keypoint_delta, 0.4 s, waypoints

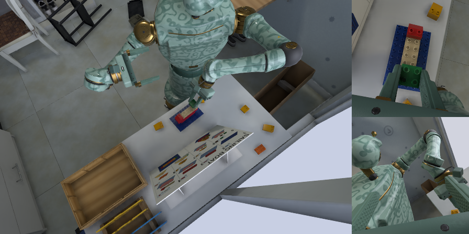R -135 587 457, 92 11 37, 33 27 -90, 110. L 29 844 413, -41 85 -33, -62 1 79, 30. Base. Camera 942, -6 93 37, 100 7 0

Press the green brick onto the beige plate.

R500500500500500500500500500 L502511497505501494494502510 B500500500
